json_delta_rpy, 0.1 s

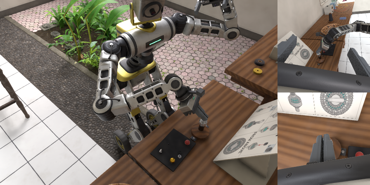R 528 -77 116, 63 34 -69, 47 -88 0, 3. L 278 158 428, 48 -85 -19, -83 -38 -41, 110. Base. Camera 815 -620 835, -57 41 -71, 61 80 -2

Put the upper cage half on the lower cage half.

{"right": {"position": {"x": 0.1, "y": 0.0, "z": -1.3}, "grip": 0.00}}
